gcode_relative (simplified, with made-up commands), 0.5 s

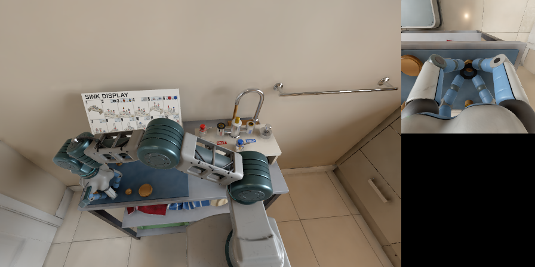R 318 499 44, 0 0 -100, 71 70 0, 32, tips 0 -24 157, 25 0 157, 0 27 158, -26 0 157. Base. Head -5 50. Camera 17 157 722, 64 -6 -77, -9 -100 0

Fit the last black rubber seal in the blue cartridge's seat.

G91 G1 X27.5 Y-84.9 Z44.8 A0.1 B-0.2 C-12.8 S16.7
